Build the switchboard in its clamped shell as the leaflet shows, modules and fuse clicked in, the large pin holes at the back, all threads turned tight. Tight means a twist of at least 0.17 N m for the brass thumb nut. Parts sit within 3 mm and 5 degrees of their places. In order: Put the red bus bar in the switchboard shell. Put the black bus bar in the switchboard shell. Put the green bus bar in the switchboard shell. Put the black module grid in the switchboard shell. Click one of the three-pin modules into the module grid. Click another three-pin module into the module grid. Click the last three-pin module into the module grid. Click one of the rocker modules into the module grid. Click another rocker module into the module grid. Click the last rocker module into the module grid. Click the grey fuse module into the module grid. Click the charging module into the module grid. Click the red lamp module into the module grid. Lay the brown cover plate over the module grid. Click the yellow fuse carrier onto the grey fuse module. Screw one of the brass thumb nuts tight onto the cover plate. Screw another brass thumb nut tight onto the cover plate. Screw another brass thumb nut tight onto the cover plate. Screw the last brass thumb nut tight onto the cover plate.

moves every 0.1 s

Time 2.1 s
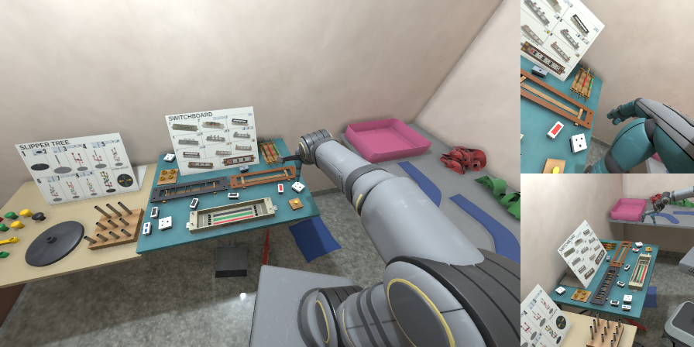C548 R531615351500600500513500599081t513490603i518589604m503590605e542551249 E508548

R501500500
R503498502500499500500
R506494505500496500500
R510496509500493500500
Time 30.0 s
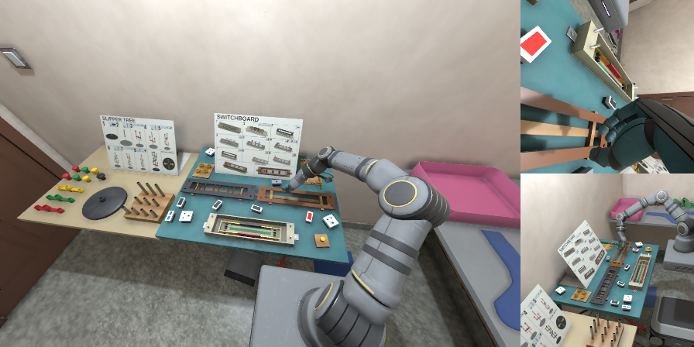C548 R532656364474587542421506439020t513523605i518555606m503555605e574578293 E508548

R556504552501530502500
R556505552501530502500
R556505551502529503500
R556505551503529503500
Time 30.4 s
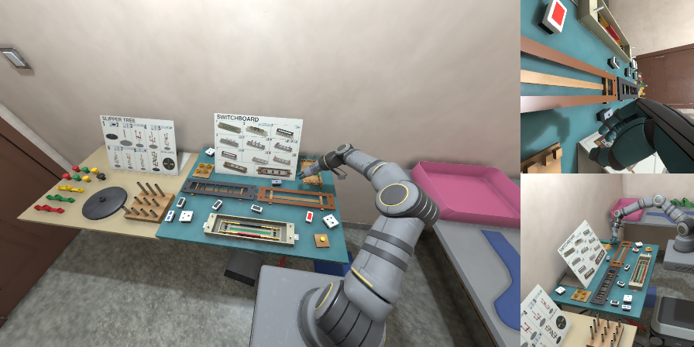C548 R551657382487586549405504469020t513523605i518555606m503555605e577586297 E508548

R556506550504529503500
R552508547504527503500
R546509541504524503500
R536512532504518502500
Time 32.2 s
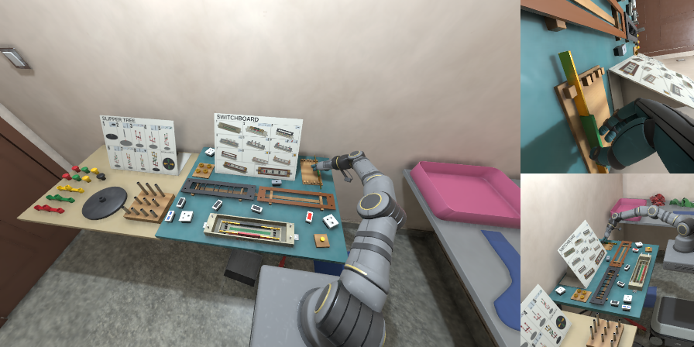C548 R573670402504583556400500507017t513525605i518554606m503554605e578607304 E508548

Rt500506500i500494500m500494500
Rt500506500i500494500m500494500
Rt500506500i500494500m500494500
Rt500506500i500494500m500494500
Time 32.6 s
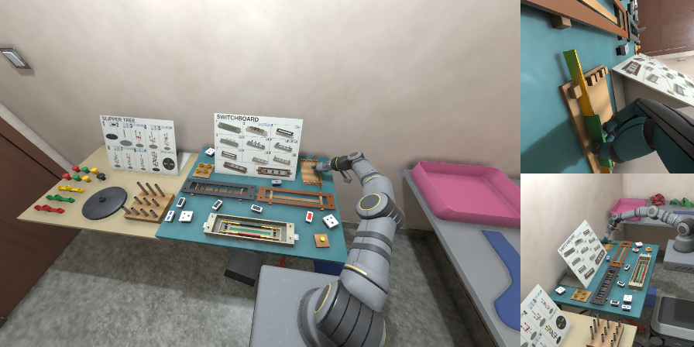C548 R573671402504583556400500507004t513531605i518547606m503547606e578608305 E508548

Rt500503499i500496499m500499499
Rt501508497i500495498m500498498
Rt501512495i499493496m501497497
Rt502516494i499493496
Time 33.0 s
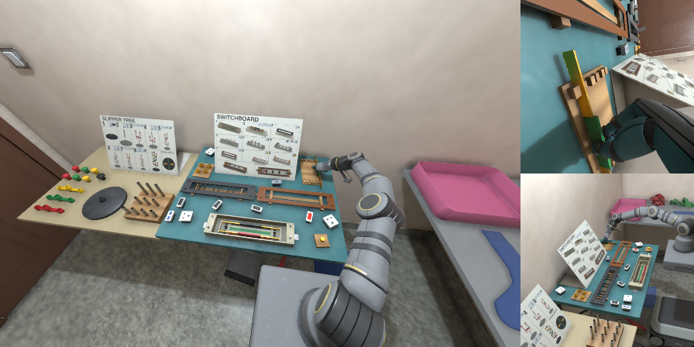C548 R573671402504583556400500507002t513531605i518545606m503546605e578608304 E508548

R501498500
R501487499t501514495i499492496m500496499
R501474498500501500500t501513495
R499463496500502500500
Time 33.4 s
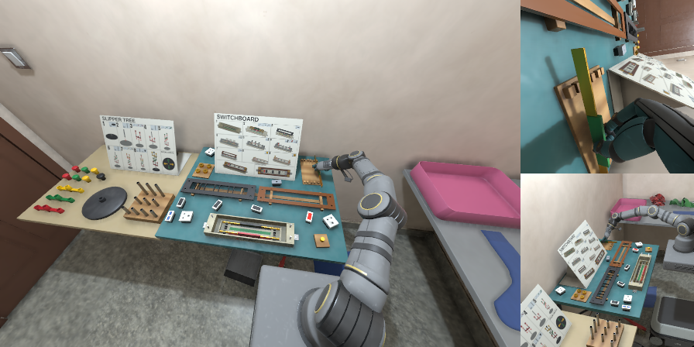C548 R574667402504583556400500507002t513532605i517546605m504547605e578605304 E508548

R496458495500505500500
R488456495500510500500
R479454495500516500500
R468448494500523501500
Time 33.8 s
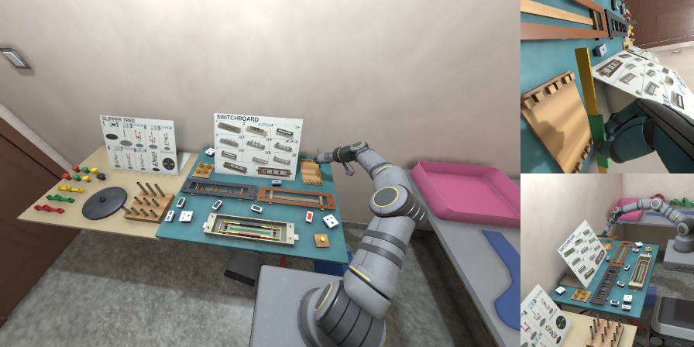C548 R570653400510583555402500517002t513532604i517546605m503546606e578591299 E508548

R461443492500529501500
R455439491500532501500
R453438491500534500500
R453439491500534500500
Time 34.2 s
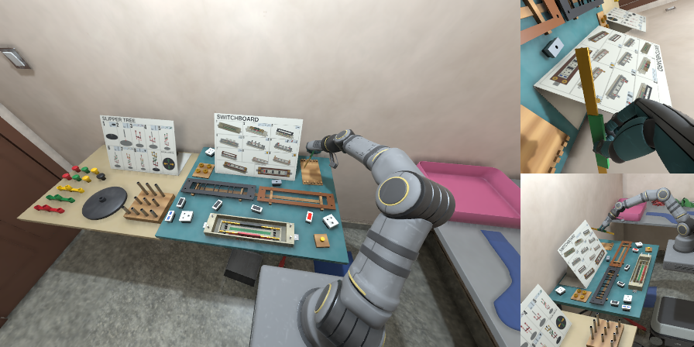C548 R557634398528583548414500551002t513532604i517546605m503546606e565569290 E508548

R454439491501534501500
R454444487501533501500
R453449483501532501500
R450459475501532501500
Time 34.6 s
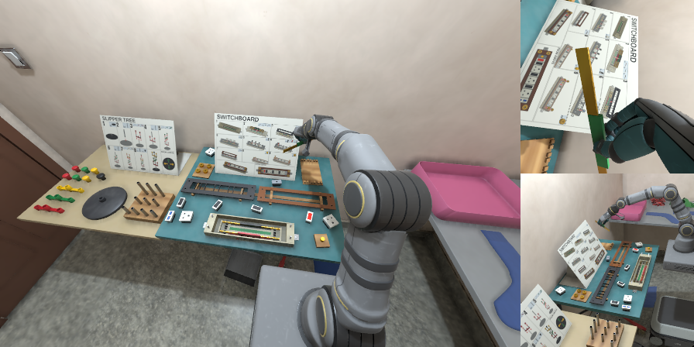C548 R541615393543583534439499579002t513532604i517546605m503546606e542558281 E508548

R447470466501533500500
R446484457502532499500
R448499450502529499500
R452513446502525499500
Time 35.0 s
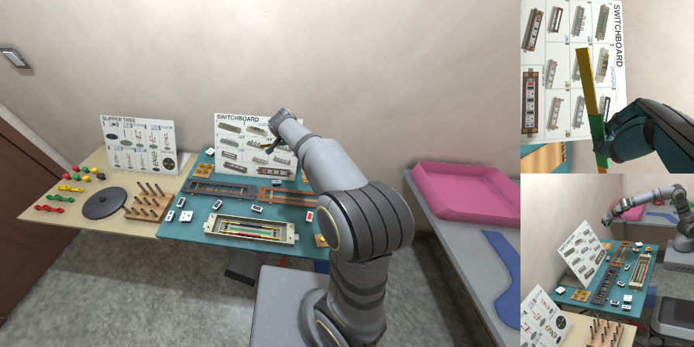C548 R523608379552584518471497596002t513532604i517546605m503546606e530555271 E508548

R456525444501520499500
R460533444500516498500
R464539444500513498500
R466543444500511499500
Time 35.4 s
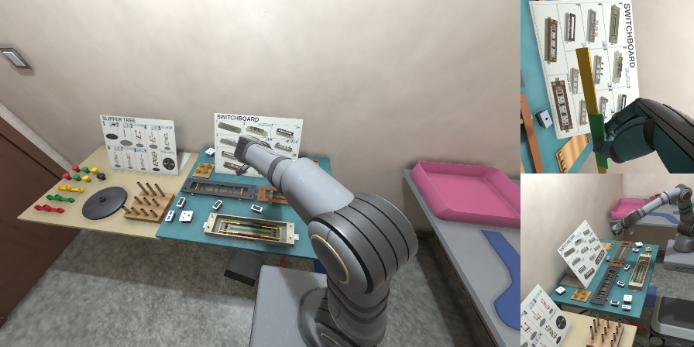C548 R509619359555583508491496600002t513532604i517546605m503546606e527554265 E508548

R468545444500509499500e482503491
R468546445500509499500
R468546445500509499500
R469546445500509500500
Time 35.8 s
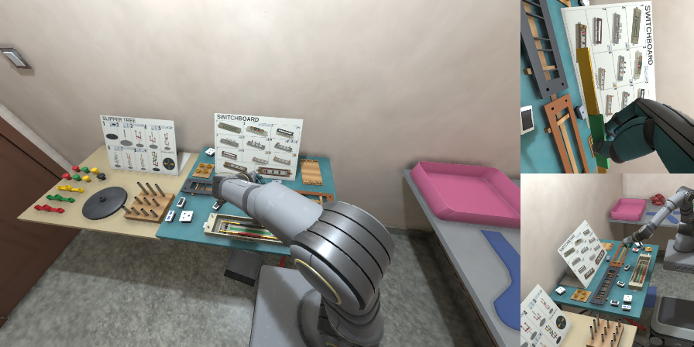C548 R498634340556583503502495600002t513532604i517546605m503546606e520556263 E508548

R470546446500508500500
R474545452500507500500
R481544464500506500500
R488540477
